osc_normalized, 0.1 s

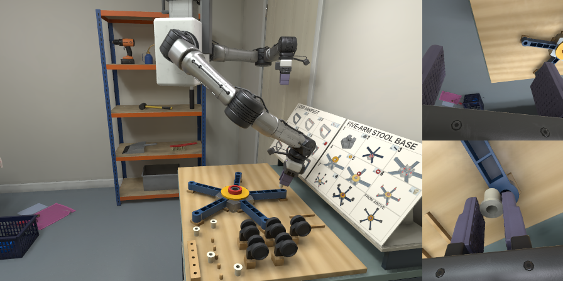R 486 -210 932, -32 0 -95, 0 100 0, 22. L 470 130 1312, 0 0 -100, 0 -100 0, 94. Base. Camera 383 -1243 1406, -19 94 -29, 98 20 1

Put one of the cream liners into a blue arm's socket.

[0.009, 0.014, -0.028, 0.005, 0.002, 0.000, 1.00, 0.000, 0.000, 0.000, 0.000, 0.000, 0.000, -1.00, 0.000, 0.000, 0.000]
